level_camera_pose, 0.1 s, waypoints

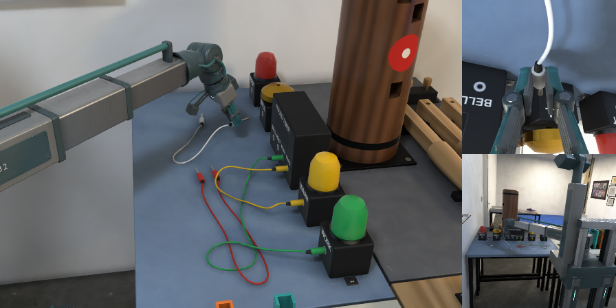R 16 715 1287, 34 91 25, -58 0 81, 13. Base. Camera 792, 1 54 84, 100 -1 0
R504679572534591525442500581013 B500500500

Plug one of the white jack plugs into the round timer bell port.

R505679565539591517460500592000
